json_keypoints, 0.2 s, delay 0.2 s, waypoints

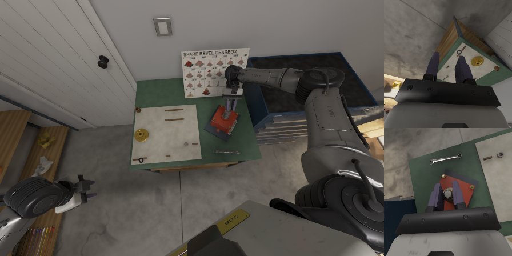R 430 -381 1022, -66 38 -65, 49 87 1, 21. L 360 330 1098, 0 0 -100, 100 -4 0, 36. Base. Head -28 68. Camera 210 -27 1627, 33 -18 -93, -47 -88 0
{"right": {"points": [508.6, -427.2, 1099.9, 419.8, -398.9, 1021.6, 440.0, -363.4, 1022.2]}, "left": {"points": [360.0, 330.5, 1218.2, 387.7, 329.1, 1098.1, 331.9, 331.6, 1098.2]}, "base": [0.0, 0.0, 0.000], "head": [-0.495, 1.188]}

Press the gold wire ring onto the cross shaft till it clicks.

{"right": {"points": [508.4, -426.9, 1077.5, 421.6, -395.9, 999.0, 437.9, -367.2, 999.2]}, "left": {"points": [360.8, 330.3, 1217.9, 388.1, 328.6, 1097.8, 332.3, 331.2, 1098.0]}, "base": [0.0, 0.1, 0.000], "head": [-0.492, 1.188]}
